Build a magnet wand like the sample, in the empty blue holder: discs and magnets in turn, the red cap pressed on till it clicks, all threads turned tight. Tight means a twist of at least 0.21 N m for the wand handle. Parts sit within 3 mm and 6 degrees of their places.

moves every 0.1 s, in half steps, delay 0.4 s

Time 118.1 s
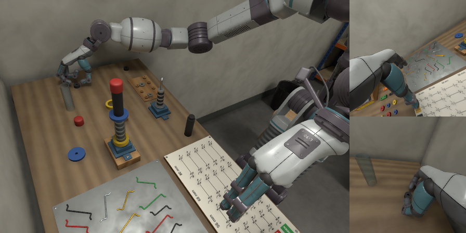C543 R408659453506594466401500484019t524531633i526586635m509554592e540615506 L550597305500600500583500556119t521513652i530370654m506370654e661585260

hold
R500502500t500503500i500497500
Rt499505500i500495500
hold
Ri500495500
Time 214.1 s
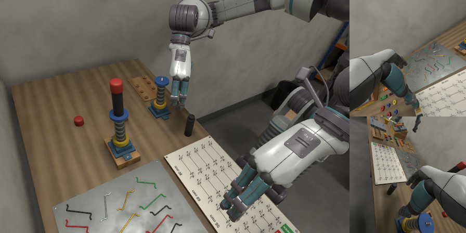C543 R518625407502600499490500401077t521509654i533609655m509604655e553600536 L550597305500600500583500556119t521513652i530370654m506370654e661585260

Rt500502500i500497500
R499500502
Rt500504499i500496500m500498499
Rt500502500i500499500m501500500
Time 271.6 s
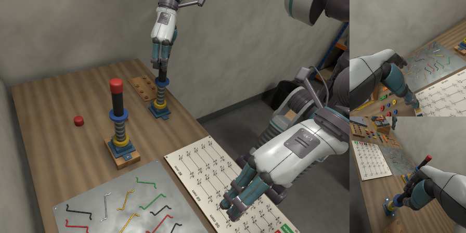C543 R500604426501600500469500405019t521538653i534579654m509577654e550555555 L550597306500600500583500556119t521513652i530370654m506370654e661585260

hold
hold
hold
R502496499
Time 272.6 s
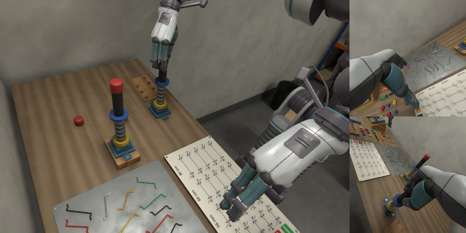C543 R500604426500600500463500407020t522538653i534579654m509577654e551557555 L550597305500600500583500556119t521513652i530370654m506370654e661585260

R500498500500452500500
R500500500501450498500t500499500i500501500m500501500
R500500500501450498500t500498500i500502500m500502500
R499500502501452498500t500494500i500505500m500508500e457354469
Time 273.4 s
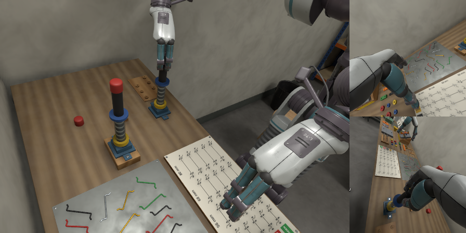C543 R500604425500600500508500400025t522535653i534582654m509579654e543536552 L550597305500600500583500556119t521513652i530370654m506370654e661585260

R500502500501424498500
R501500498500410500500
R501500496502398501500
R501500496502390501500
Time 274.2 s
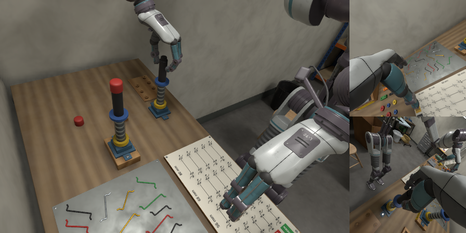C543 R500604426499600499586500450038t521529653i534587655m509588654e522506526 L550597305500600500583500556119t521513652i530370654m506370654e660585260

R501502502503386503500
R499498502501396502500
R499498504503436503500
R499498504503476503500
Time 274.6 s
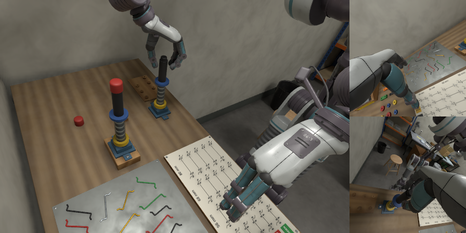C543 R500603425500600498595500530038t521529653i534587655m509588654e512498503 L549597305500600500583500556119t521513652i530370654m506370654e661585260

R497500503
hold
hold
hold
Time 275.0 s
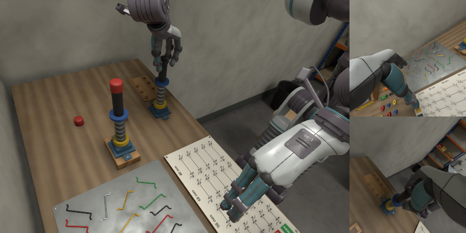C543 R501604425501600499557500582038t521529653i534587655m509588654e509494492 L550597305500600500583500556119t521513652i530370654m506370654e661585260

hold
hold
hold
hold
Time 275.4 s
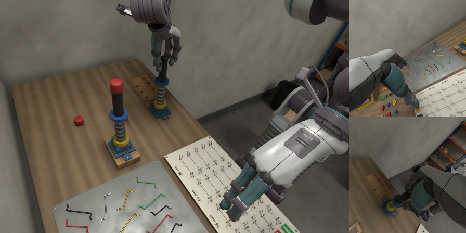C543 R500604425500600500553500585038t521529653i534587655m509588654e509494492 L550597305500600500583500556119t521513652i530370654m506370654e661585260

hold
R498500499
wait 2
Rm500501500
Rt500504500i500496500m500497500
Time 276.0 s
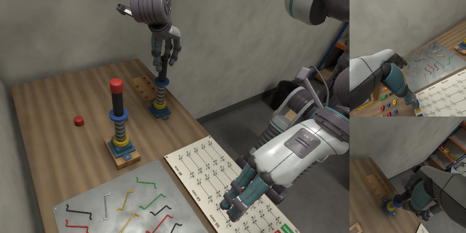C543 R500604425500600500553500585038t521529653i534587655m509588654e509494492 L550597305500600500583500556119t521513652i530370654m506370654e661585260

R502502501500502500500t500507500i500493500m500494500
Ri500495500m500491500
R500500500500504500500i500495500m500496500
R500498500500506500500t500503500i500496500m500496500
R500500500500510500500t500499500m500497500
R500500500500518500500t501504499i499498499m500498500
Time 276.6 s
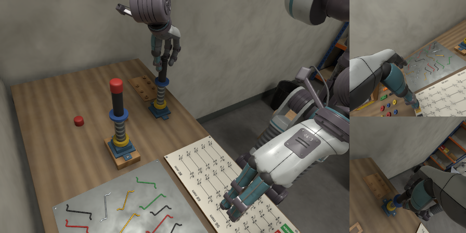C543 R500604425500600500554500584032t521532653i534583655m509585654e509494492 L550597305500600500583500556119t521513652i530370654m506370654e661585260

R499500502500532500500t501510498i499496499m500497499
R499500502500564500500t501513496i499495498m500497498
R499500502498592499500t501512497m499496498
R498500501498606499500t502513497i499492498m499493498
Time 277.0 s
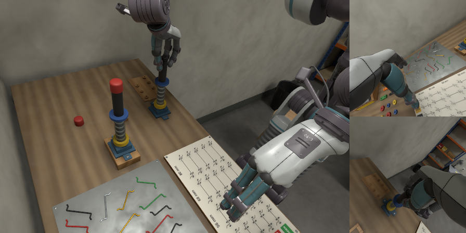C543 R500604425500600500558500582024t521535653i534579655m509579654e509494492 L550597305500600500583500556119t521513652i530370654m506370654e661585260

R497498503498610499500t503514497i499491498
R499498502498610499500e535528594
R499500502498610499500
R499500502498610499500
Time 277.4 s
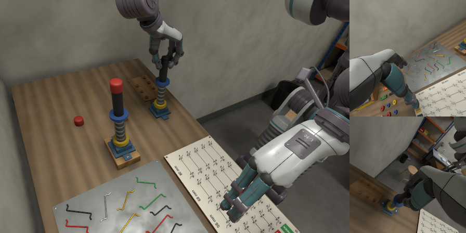C543 R500604425499600500586500550020t521538652i534579654m509578653e511497498 L550597305500600500583500556119t521513652i530370654m506370654e661585260

R499498502498608499500
R499498502496598499500t502512497i498493498m500495498
R501500502496588501500e564554594 Le500500500
R501500502498580501500t502511497m500496498
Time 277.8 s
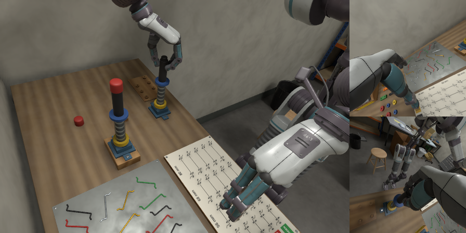C543 R500604425499600501599501483019t521538653i534578655m508577654e518503517 L550597305500600500583500556119t521513652i530370654m506370654e661585260

R502498501499574502500i499493498e560596580
R500498500498570501500
R500500500498568501500
R501500498498570501500t503512497m500495498e557656542
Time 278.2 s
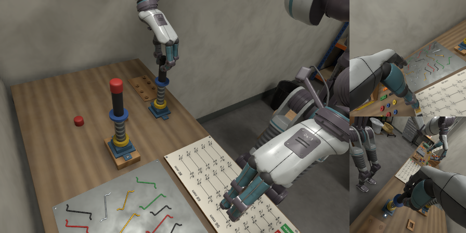C543 R500604426500600501555500417019t521538653i534578655m509577654e530513538 L550597306500600500583500556119t521513652i530370654m506370654e661585260

R501498498499574502500
R498498499499568502500t503513497i499492498e540600514
R499498498499540502500
hold
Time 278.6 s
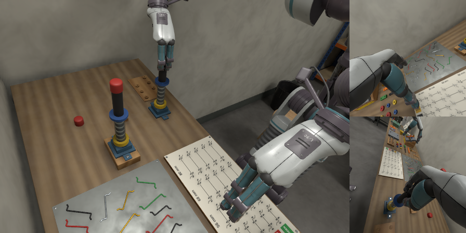C543 R500604426501600500513500401020t520538653i534578655m509577654e543536552 L550597305500600500583500556119t521513652i530370654m506370654e661585260

Rt502509498i499494498m500496499
R500498500499500502500t502507498i499495498m500497499
Rt502506498m500498499
hold
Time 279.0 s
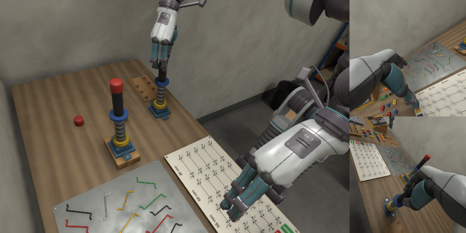C543 R500604426501600499465500406019t521538653i534578655m509577654e550556555 L550597305500600500583500556119t521513652i530370654m506370654e661585260

R500498500t502508498m500497499
Rt502510498i498494499m500496499
hold
hold
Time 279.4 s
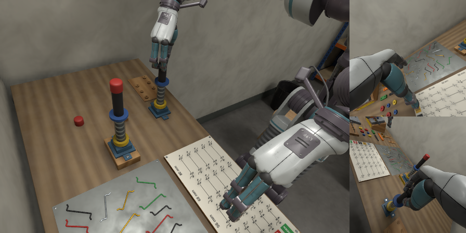C543 R500604426500600499463500407020t521537653i534578654m509577654e551557555 L550597305500600500583500556119t521513652i530370654m506370654e661585260

hold
R502498501500496500500t502506499i499496499m500497499
R500498500500490500500t500501500i500499500m500499500
R500498500500474500500t500499500i500501500m500501500
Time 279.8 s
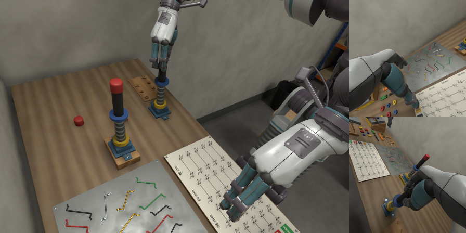C543 R500604426500600499463499407020t521537653i534578655m509577654e551557555 L550597305500600500583500556119t521513652i530370654m506370654e661585260

R501498498502456501500
R501500498502448501500i500501500m500502500
R500500500501448498500t500499500i500501500
R499500502501448498500t500497500i500503500m500504500
R499498502501450498500m500504500e454358464
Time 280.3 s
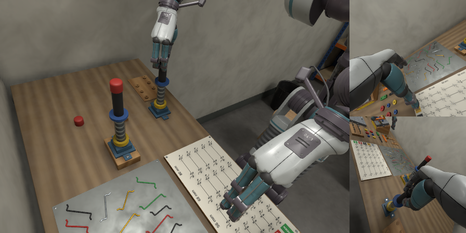C543 R500604426500600499472499404022t521536653i534579655m509577654e550556555 L550597305500600500583500556119t521513652i530370654m506370654e661585260

R500500500501452498500i500503500
R501502496501450498500t500500499
R499500498500446500500t500501500
R500500500500432500500i500500499
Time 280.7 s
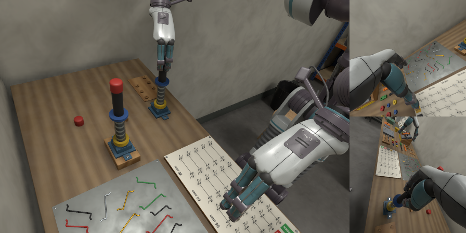C543 R500604425500600500505500400025t521535653i534581655m509579654e542535552 L550597305500600500583500556119t521513652i530370654m506370654e661585260

R500502500500418500500
R501500496500404500500
R501500496502392499500
R501500496502386499500
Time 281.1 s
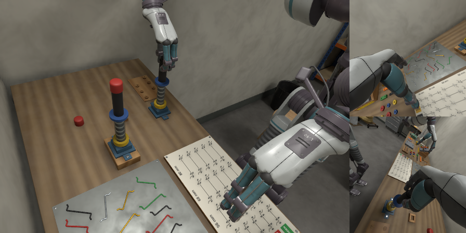C543 R500603425500600500541500409030t521533653i534584655m509583654e533516541 L550597305500600500583500556119t521513652i530370654m506370654e660585260

R501500496502386501500
R502500501502386501500e459460390
R501500502503384503500
R502498501503384503500
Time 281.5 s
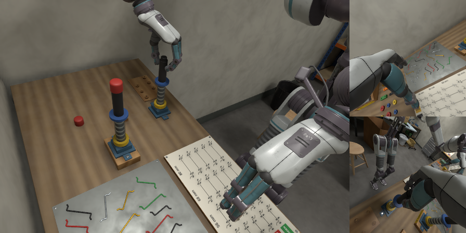C543 R500604426499600499586500450030t521533653i534584654m509583654e521506523 L550597306500600500583500556119t521513652i530370654m506370654e660585260

R502504501503386503500
R498500501503414503500
R498498501503458503500
hold
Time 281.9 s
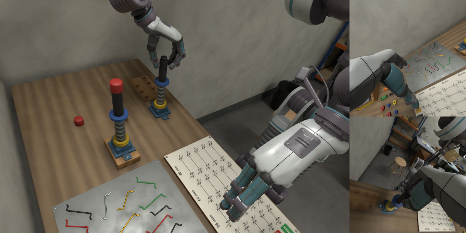C543 R500603425500600498592501540030t521533653i534584654m509583654e512498502 L549596305500600499583501556119t521513652i530370654m506370654e661584261

R499500504
hold
hold
R500500500500504500500t500502500i500499500m500498500
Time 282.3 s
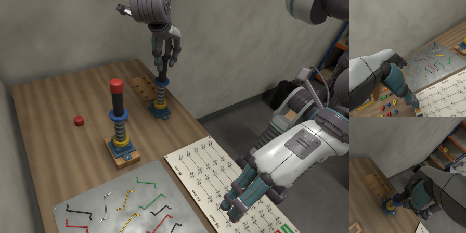C543 R501604425501600499554500584030t521533653i534584654m509583654e509494492 L550597305500600500583500556119t521513652i530370654m506370654e661585261

R500500500500510500500t500505500i500496500m500495500
R500500500500522500500t500505500m500495500
R498500501500536500500i500496500
R498500501500566500500i500499500
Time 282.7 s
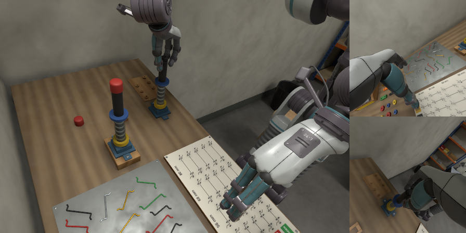C543 R501604425500600500553500585030t521533653i534584654m509583654e509494492 L550597305500600500583500556119t521513652i530370654m506370654e661585261

R499500502498594499500t502509498i499497499m500497499
R498500501498606499500t503515495i499494498m500495497
R499500504498608499500t503515496i499493498m500495498
R499500504498610499500t503514496i499491498m500495498
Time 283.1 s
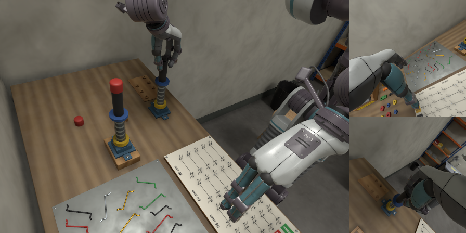C543 R501603425500600500563500578023t521537654i534581654m509578654e510495493 L550597305500600500583500556119t521513652i530370654m506370654e661585261

R499498504498610499500t503514496i498490497
R499498504498610499500m499495498e555536612
R499498502498608499500t504514496
R500498500496600499500
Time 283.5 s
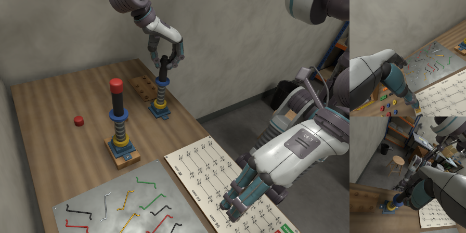C543 R500604425499600500599501514019t520540653i534581654m509576653e513500506 L550597305500600500583500556119t521513652i530370654m506370654e661585261

R501498502498588501500
R501498502498578501500t508514496m500496499
R500498500498568501500
R500498500498560501500
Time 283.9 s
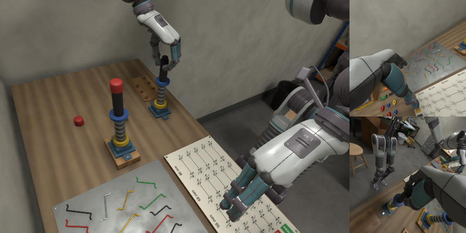C543 R500604426500600501579501439018t518540652i534580654m508575653e524507528 L550597305500600500583500556119t521513652i530370654m506370654e661584261

R501498498498554501500e547618553
R503498497499556502500t509513497i498491498
R502498499499566502500t509512497i498492498m500499499
R500498500499574502500t510510498e553648524
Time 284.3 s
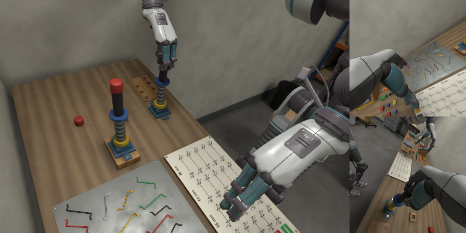C543 R500604426500600501539500408018t517540652i534580654m508575653e536519545 L550597305500600500583500556119t521513652i530370654m506370654e661585261

R498498499499564502500t507507498i499492498e538606511
R499498498499536502500t504505499i499491498m500500501
R499498498t501504499i499493498
Ri500496499
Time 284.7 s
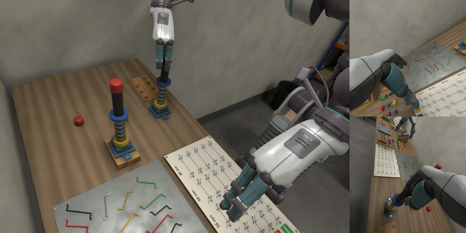C543 R500604425501600500492500400014t520542652i534581655m508572652e546546554 L550597305500600500583500556119t521513652i530370654m506370654e661585260

Rt500501500i500499500m500501500
hold
R502500501t501500500i499500500m500499500
Rt500499500i500501500m500500501
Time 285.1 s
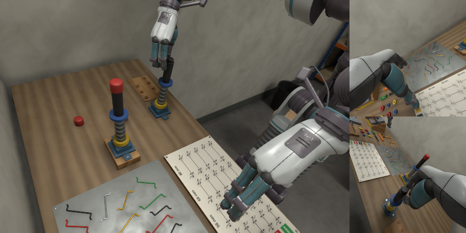C543 R500604426501600500463500407009t524544652i533576653m508572653e551559555 L550597305500600500583500556119t521513652i530370654m506370654e661585260

R500500500500498500500m500501500
Rt500498500i500502500m500502500
R500500500500498500500m500502500
Rt501495500i500505500m500505500
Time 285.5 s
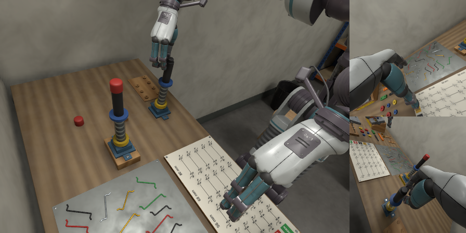C543 R500604426500600500463500407009t524544652i533576654m508572653e551560555 L550597305500600500583500556119t521513652i530370654m506370654e661585260

Rt500487501i501509501m500511501
R500500500500486500500t499484501i501509501m500511501
R500500500500456500500t498489501
R501500498500434500500t498497500i500501500m501503500
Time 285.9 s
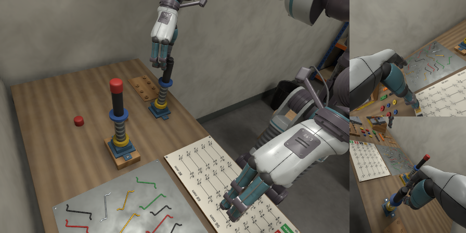C543 R500604426500600500464500407013t523543652i532578654m508574653e551560555 L550597305500600500583500556119t521513652i530370654m506370654e661585260

R501500498500438500500t499501500m501502500
R498500501500454500500e461342478
R499500502501466498500e464354473
R502500501501468498500
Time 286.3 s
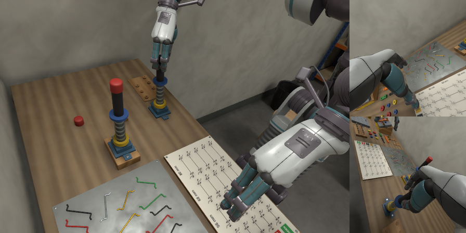C543 R500604426500600500472500404036t523529653i533586654m508585654e549556554 L550597305500600500583500556119t521513652i530370654m506370654e661585260

R502502499500468500500
R498498499500468500500
R498500501501460498500
R500502500501444498500
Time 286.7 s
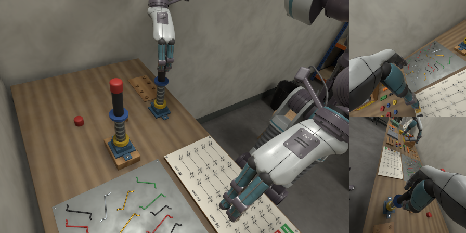C543 R500604426500600500515500401038t522528653i533587654m509587654e541528550 L550597305500600500583500556119t521513652i530370654m506370654e660585260

R501502496500430500500
R501500496500416500500
R501500496502406501500
R501500496502400499500e436448391
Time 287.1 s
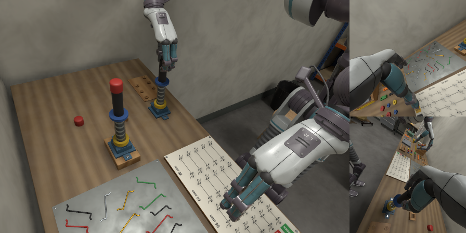C543 R500604426500600500539500408038t522528653i533587654m509587654e535517543 L550597306500600500583500556119t521513652i530370654m506370654e660586260

R501500498502400499500
R500500500502400501500
R502504501502400501500
R502500501504398501500e471464408
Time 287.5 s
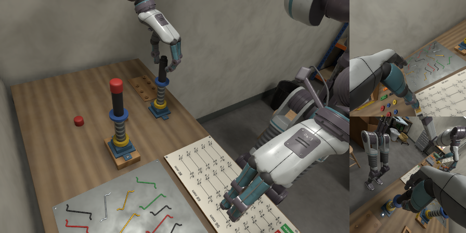C543 R500604425499600499584500445038t522528653i533587654m509587654e523507527 L550597305500600500583500556119t521513652i530370654m506370654e660586260

R502500501503398503500
R502498501503398503500
R501500502503402503500
R499498502501432502500
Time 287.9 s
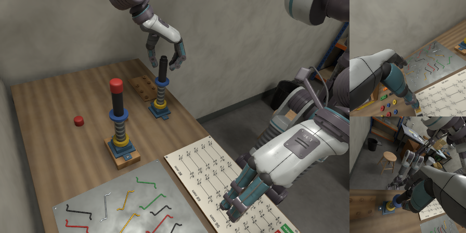C543 R500604425500600498599500515038t522528653i533587654m509587654e513500507 L550597305500600500583500556119t521513652i530370654m506370654e661585260

hold
R497500503
R497500503502500501500
hold
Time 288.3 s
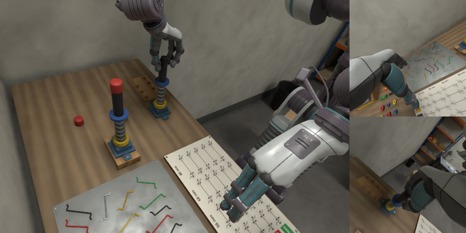C543 R501604425501600499564500577038t522528653i533587654m509587654e510495493 L550597305500600500583500556119t521513652i530370654m506370654e661585261

hold
hold
hold
hold
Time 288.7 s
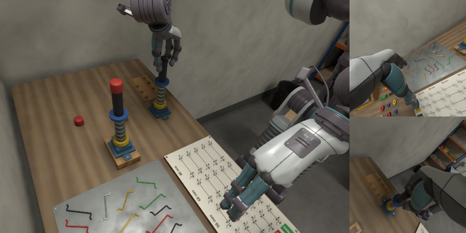C543 R501604425500600500554500584038t522528653i533587654m509587654e510494492 L550597305500600500583500556119t521513652i530370654m506370654e661585261

hold
hold
R498502499
hold
hold
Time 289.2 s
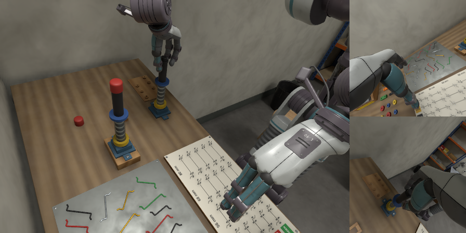C543 R501604425500600500554500584038t522528653i533587654m509587654e510494492 L550597305500600500583500556119t521513652i530370654m506370654e661585261

hold
Rt500502500i500498500m500498500
R499500502500502500500t500506500i500495500m500494500
Rt500509500i500492500m500491500
R500500500500504500500t500504500i500496500m500495500
R500500500500506500500t500503500i500496500m500496500
R500500500500510500500t500501500i500499500m500499500
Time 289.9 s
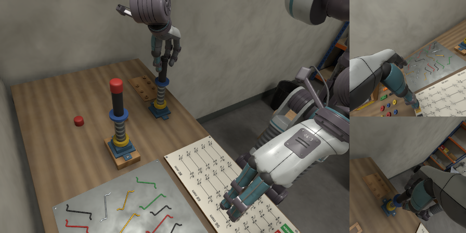C543 R500604425500600500554500584037t522529653i533586654m509587654e509494492 L550597305500600500583500556119t521513652i530370654m506370654e661585261

R500500500500518500500t500507498i500497499m499497499
R500500500500532500500t501508498
R499500502500564500500t501505499m500499499
R499500502500592500500t502505499i499496499m500499499
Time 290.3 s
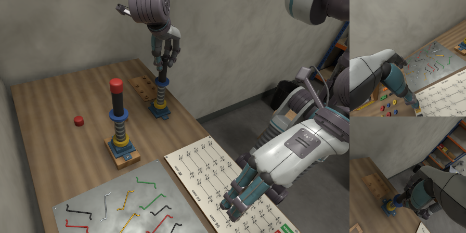C543 R500604425500600500556500583024t522535653i533580655m509579654e509494492 L550597305500600500583500556119t521513652i530370654m506370654e661585261

R498500501498606499500t502507498m500498499
R498500501498610499500t503508498i499495499m500497499
R499498502498610499500t504510498i499495499m500496499
R499498504498610499500t505511497i499493498m500497499e544532605
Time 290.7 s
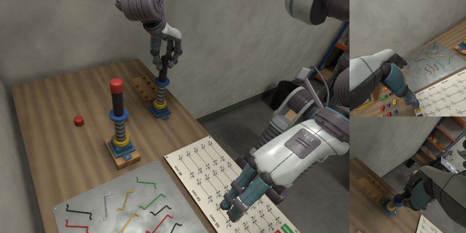C543 R500604425500600500576500565021t520537652i534580654m509577653e510496495 L550597305500600500583500556119t521513652i530370654m506370654e661585261

R499498502498610499500t505512497m500496499
R501498502498608499500t506514497i498491498m500494499
R501498502498598501500i498490498
R501498502498586501500t509512497i498489497m500497499
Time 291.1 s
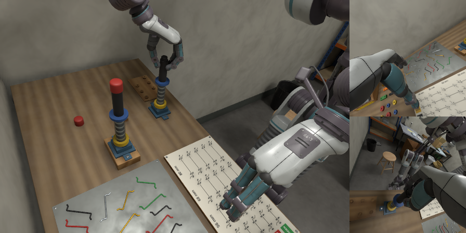C543 R500604425500600501600500503020t519538652i534580654m509576653e515501511 L550597305500600500583500556119t521513652i530370654m506370654e661585261

R499500502498580501500t509509498i498489497
R500500500498576501500t506505499i498491498m500501501e562600585
R502500501498572501500t505503500i499493498m500503501
R504500501498570501500t504502500i500496499m500503501
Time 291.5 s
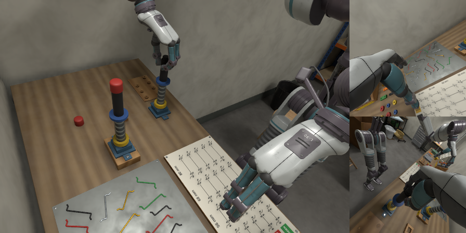C543 R500604426500600501574501432015t518541652i534580655m509572652e527509533 L550597305500600500583500556119t521513652i530370654m506370654e661585260

R504500499498572501500t504500500i500498499m500503501e558654544
R505500497498574501500t501500500i500499500m500501501
R502500499499568502500t501498501m500501501
R503498497499540502500t502495502i500503501m500503501
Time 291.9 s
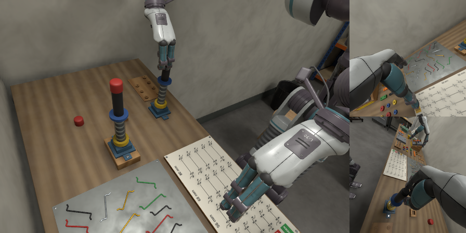C543 R500604426500600501525501403012t521542652i533576654m509571652e539527549 L550597305500600500583500556119t521513652i530370654m506370654e661585261

R502500499499514502500
R502500499t504495502
hold
Rt501497500i500502500m500502500
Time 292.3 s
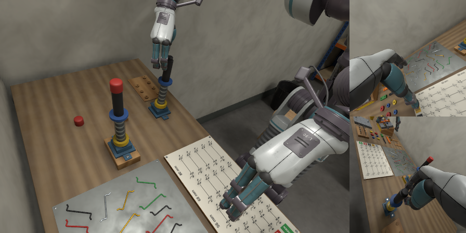C543 R499604426501600500469500405011t519543651i533575654m509574654e549551555 L550597306500600500583500556119t521513652i530370654m506370654e661585261

R500500500500496500500t500496499i501506500m500506500
R500500500500484500500t499496499
R500500500502458501500
R500500500502436501500i500501500
